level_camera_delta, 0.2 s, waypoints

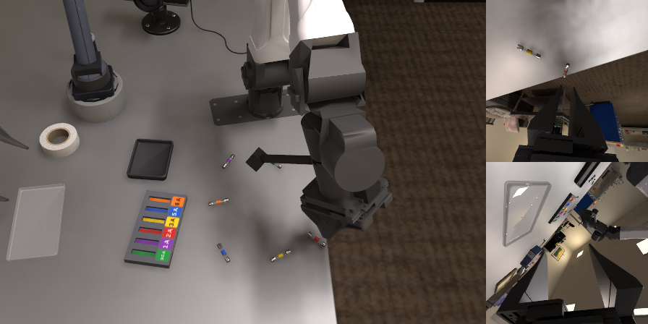R -324 563 437, 94 25 -24, 35 -57 74, 75. L 129 625 386, 31 90 -31, 67 3 74, 19. Camera 1513, 1 78 63, 100 -1 0

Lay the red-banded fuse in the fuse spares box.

R500500500 L499510496502501500500
